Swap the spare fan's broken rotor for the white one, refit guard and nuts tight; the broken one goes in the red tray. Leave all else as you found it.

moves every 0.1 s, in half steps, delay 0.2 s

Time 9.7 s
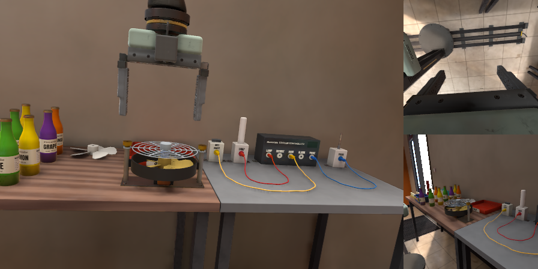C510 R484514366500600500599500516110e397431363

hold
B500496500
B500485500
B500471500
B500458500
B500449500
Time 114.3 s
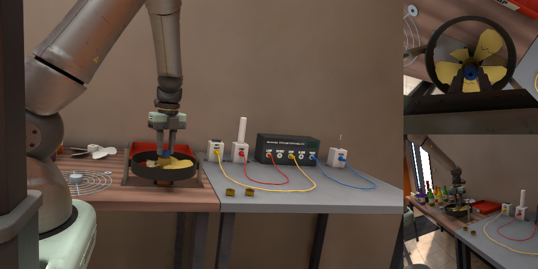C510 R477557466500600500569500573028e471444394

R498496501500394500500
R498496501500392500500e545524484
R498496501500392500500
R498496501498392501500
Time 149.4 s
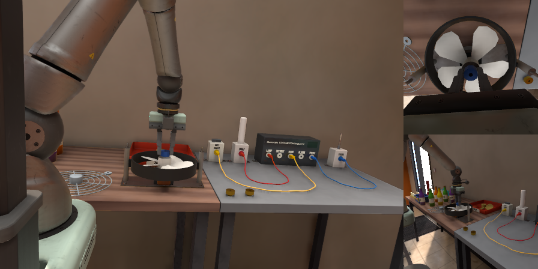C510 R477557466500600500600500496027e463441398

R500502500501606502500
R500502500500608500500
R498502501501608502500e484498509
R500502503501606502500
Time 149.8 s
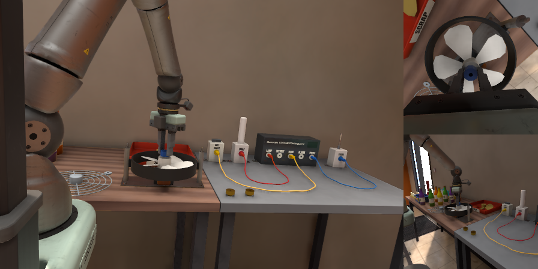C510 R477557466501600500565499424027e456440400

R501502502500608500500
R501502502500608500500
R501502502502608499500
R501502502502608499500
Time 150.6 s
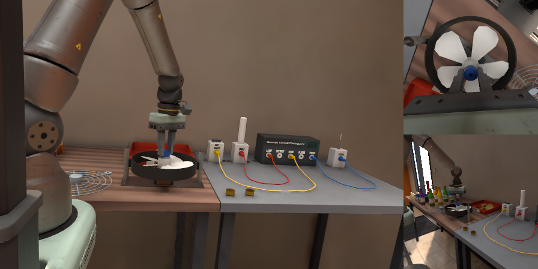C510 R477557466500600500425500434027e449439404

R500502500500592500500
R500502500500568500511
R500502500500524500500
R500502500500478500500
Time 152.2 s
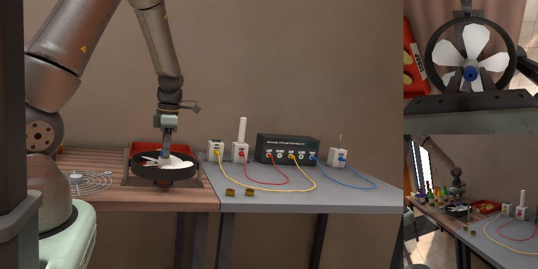C510 R477557466500600500539500408038e455440401

R500502500500396500500e527506490
R500500500500394500500
R500500500500396500500
R498500501500396500500
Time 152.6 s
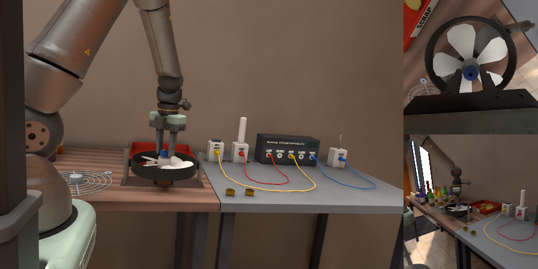C510 R477557466500600500594500465038e460441398

R500500500500394500500
R502500499500396500500e533510488
R500500500499396498500
R500500500500396500500
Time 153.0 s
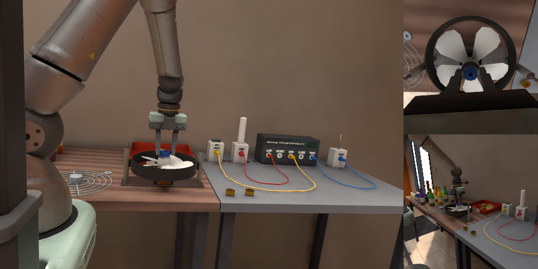C510 R477557466500600500590500544038e466442396

R498500501500396500500e536514485
R500500500500394500500
R500500500500394500500
R500500500500396500500
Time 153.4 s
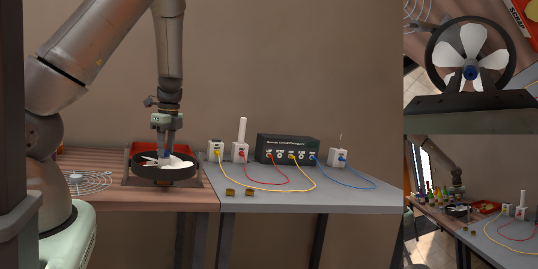C510 R477557466500600500529500596038e474446393

R499500498500396500500e541524484
R500500500500396500500
R502500499500396500500
R500500500500398500500
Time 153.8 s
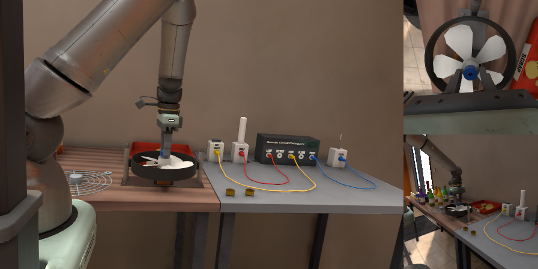C510 R477557466500600500451500587038e483450390

R500500500500412500500
R500500500500430500500e534526492
R500500500500460500500
hold
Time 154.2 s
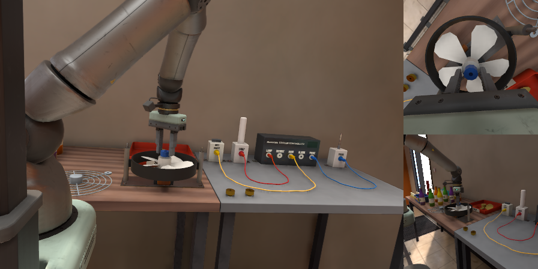C510 R477557466500600500407500537038e491456387

hold
hold
R500502500500516500462
R498502501500538500500
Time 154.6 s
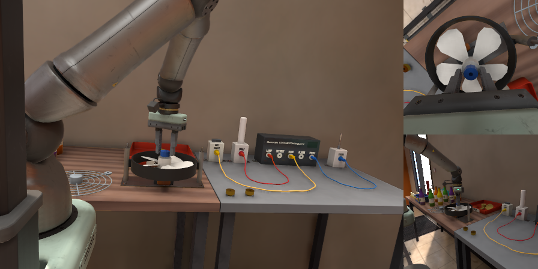C510 R477557466500600500405500532038e492457387

R500500500500568500500
R500500500500594500500
R500500500500606500500
R500500500500608500500
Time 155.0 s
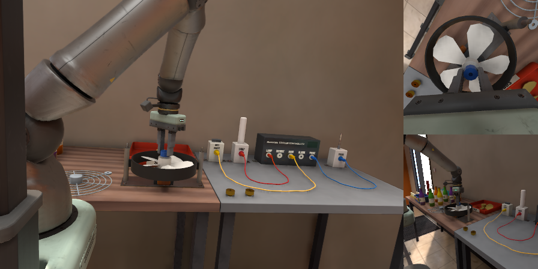C510 R477557466500600500432500573028e486452389

R500500500500608500500e462478513
R500500500500606500500
R500500500500606500500
R500500500500608500500
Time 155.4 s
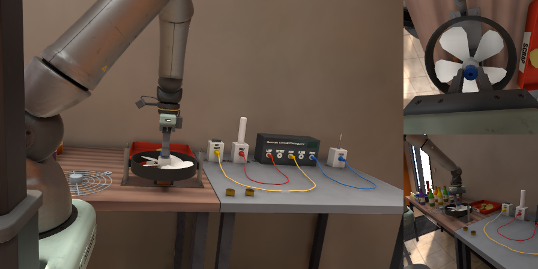C510 R477557466500600500509500600028e476447392

R498500501500608500500
R498500501500606500500e468488511
R500500500500608500500
R500500500500608500500
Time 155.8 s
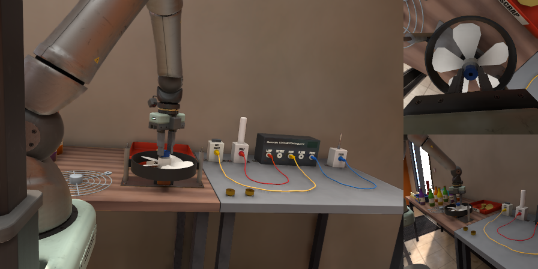C510 R477557466500600500579500561028e468443395

R500500500500606500500
R500500500500606500500
R500500500500608500500e477496510
R500500500500608500500
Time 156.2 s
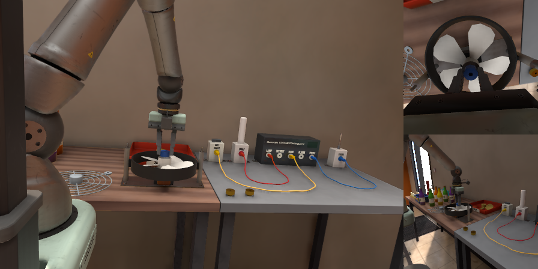C510 R477557466500600500600500493028e463441397

R500500500500608500500
R500500500500608500500
R500500500500608500500
R500500500500606500500e484498509
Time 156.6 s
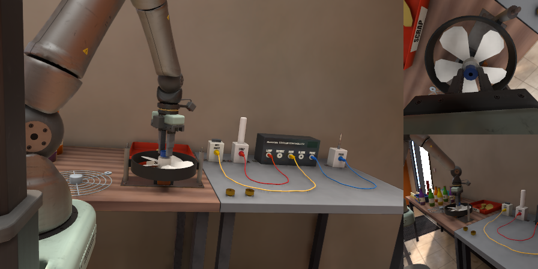C510 R477557466500600500553500415028e456440400

R500500500500606500500
R500500500500608500500
R500500500500608500500
R500500500500608500500
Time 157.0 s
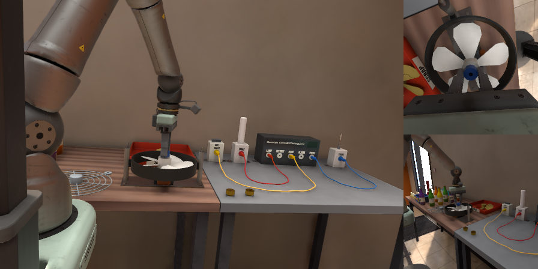C510 R477557466500600500473500404028e451439403

R500500500500608500500
R500500500500606500500e486500508
R500500500500606500500
R500500500500606500500
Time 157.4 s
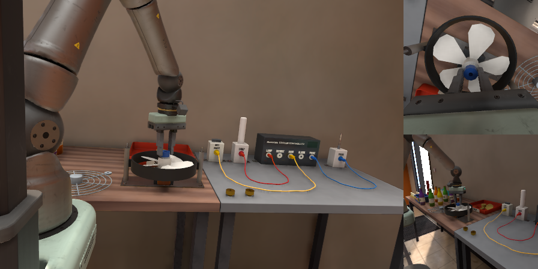C510 R477557466500600500415500447028e447439404

R500500500500592500500
R500500500500568500510
R500500500500524500509
R500500500500478500500
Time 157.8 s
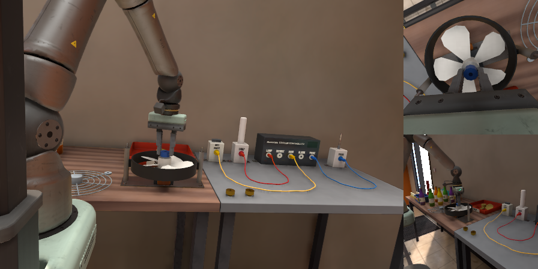C510 R477557466500600500403500522038e443439407

R500500500500436500500
R500500500500406500500e522500489
R500500500500394500500
R500500500500392500500
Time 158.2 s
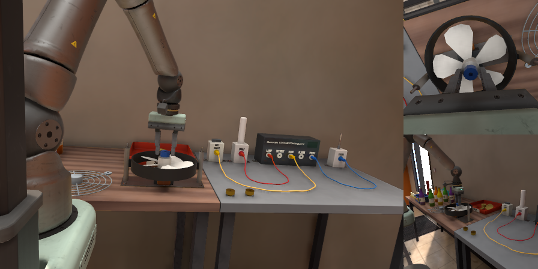C510 R477557466500600500402500480037e445439405

R498500501500392500500
R500500500500392500500
R500502500500392500500e524502489
R500502500498392501500
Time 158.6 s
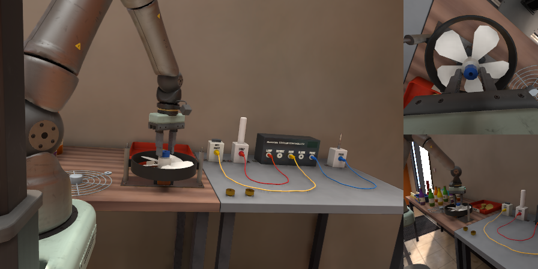C510 R477557466500600500440500420037e448439404

R502500499498394501500
R500500500500394500500
R500500500500392500500
R498500501500392500500e526504488
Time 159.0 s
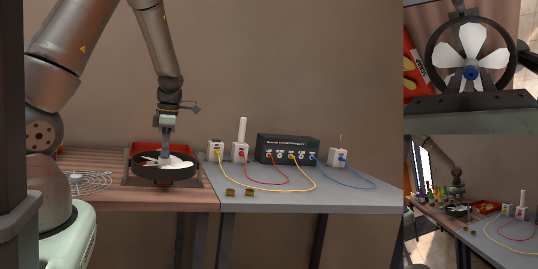C510 R477558466500600500529500404037e454440401

R500500500500392500500
R502500499500394500500
R498500501500394500500
R500500500500392500500
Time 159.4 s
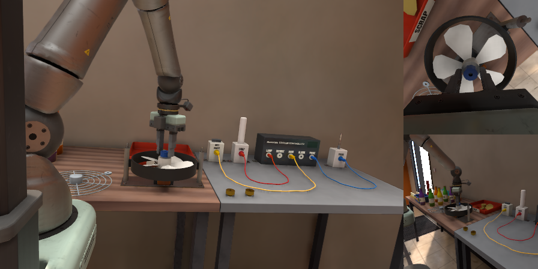C510 R477558466500600500590500457037e460441399

R500500500500392500500e533508488
R500500500498392501500
R500500500500394500500
R500502500500392500500
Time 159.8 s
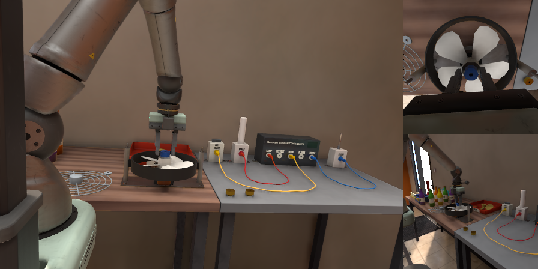C510 R477557466500600500592500539037e466442396

R500500500500392500500e536516485
R500500500500394500500
R500500500500394500500
R500502500500392500500
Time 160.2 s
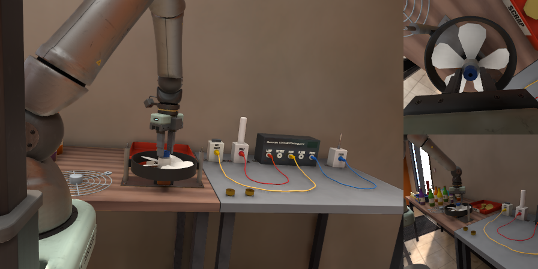C510 R477558466500600500534500594037e474445393

R500500500500392500500e545524484
R499500498500392500500
R500500500500392500500
R500500500500396500500
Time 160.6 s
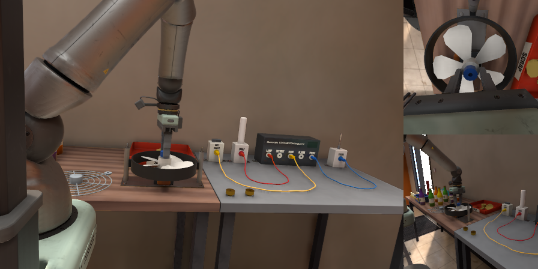C510 R476557466500600500462500593037e480449391

R500500500500410500500
R500502500500428500500e536528491
R500502500500460500500
R502500499500488500500
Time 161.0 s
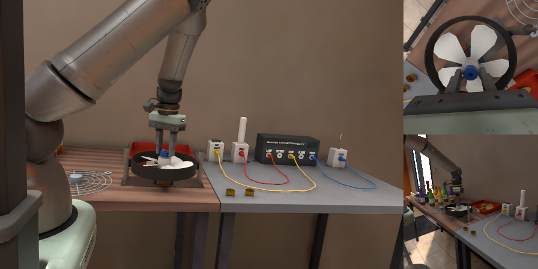C510 R476558466500600500407500537037e491457388

hold
hold
R500502500500518500462
R498502501500538500500
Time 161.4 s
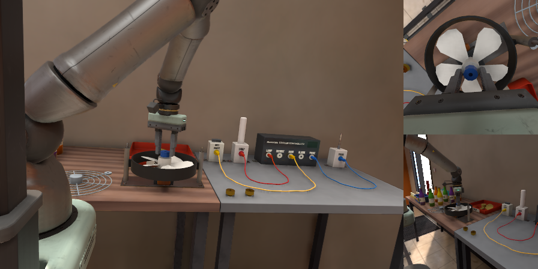C510 R477558466500600500405500532037e492457387

R498500501501568502500
R500500500501594502500
R500500500500606500500
R500500500500608500500
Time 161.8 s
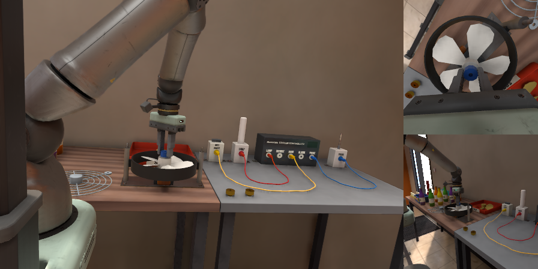C510 R477558466500600500432500573028e486452389

R500500500500608500500e462478513
R500500500500606500500
R500500500500606500500
R500500500500608500500
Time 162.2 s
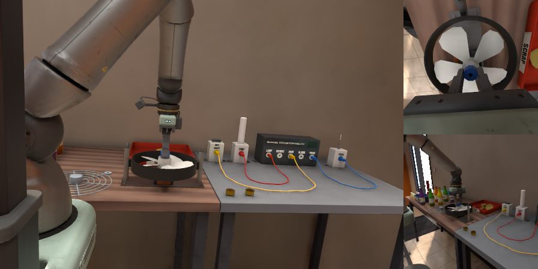C510 R477558466500600500509500600028e477447392

R500500500500608500500
R500500500500608500500
R500500500500608500500
R500500500500606500500e474492509
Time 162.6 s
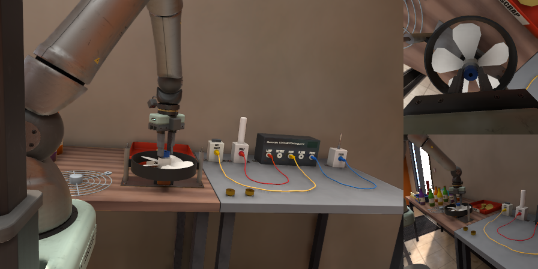C510 R477558466500600500580500561028e468443396

R500500500500606500500
R500500500500608500500
R500500500500608500500
R500500500500608500500
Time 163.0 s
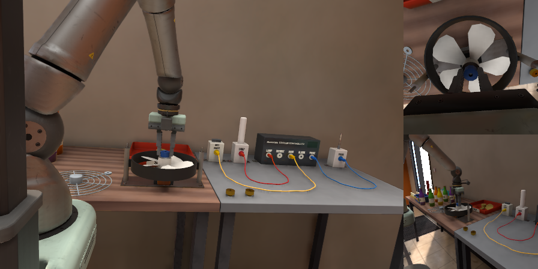C510 R477558466500600500598500482028e461441398

R500500500500608500500
R498500501500608500500e483496508
R498500501500606500500
R498500501500606500500
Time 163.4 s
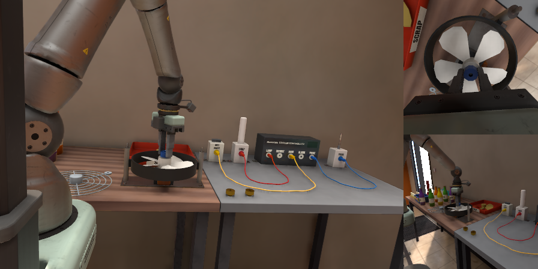C510 R477558466500600500561500421028e457440400

R498500501500608500500
R498500501500608500500
R498500501500608500500
R498500501500606500500
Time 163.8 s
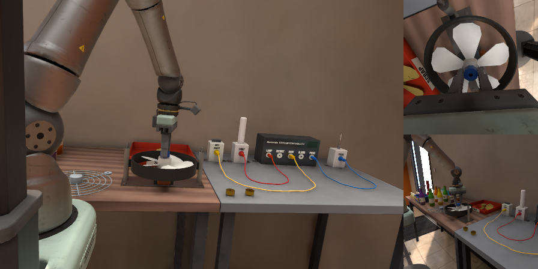C510 R477558466500600500472500404028e451440403

R498500501500606500500e485500506
R498500501500608500500
R498500501500608500500
R498500501500604500500
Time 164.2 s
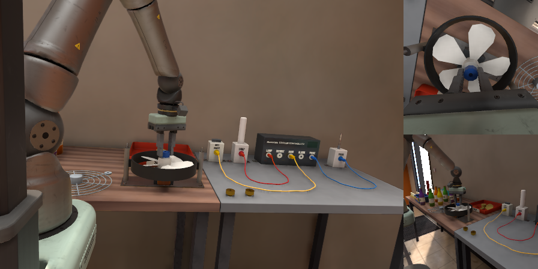C510 R477558466500600500410500456028e447440405

R498500501500590500500
R498500501500570500510
R500500503500526500500
R500500500500476500500
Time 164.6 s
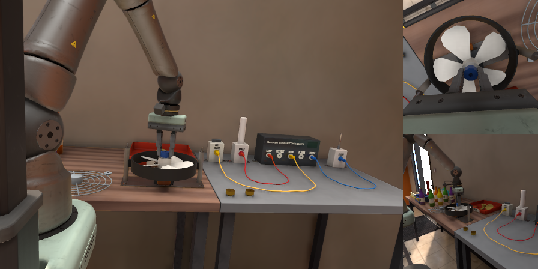C510 R477558466500600500403500523036e443440407

R502500499500434500500e520498490
R500500500500406500500
R500500500500394500500
R500500500500392500500
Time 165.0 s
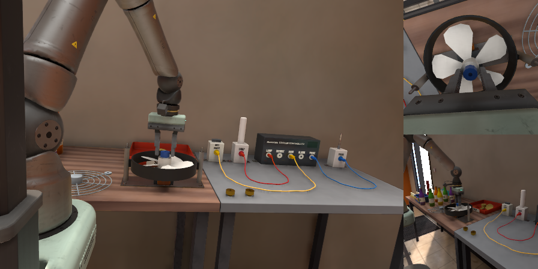C510 R477558466500600500402500480038e446439406

R500500500500392500500
R500500500500392500500
R500500500500392500500e526502488
R500500500500394500500
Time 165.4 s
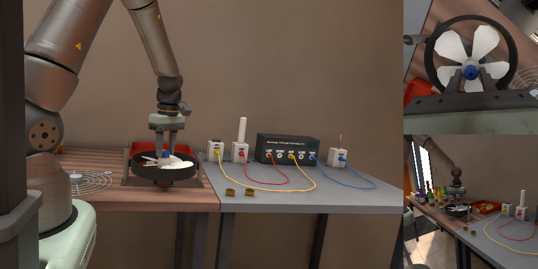C510 R476558466500600500449500414038e449439404

R502500499500394500500
R500500500500392500500
R500500500498392501500
R500500500498392501500
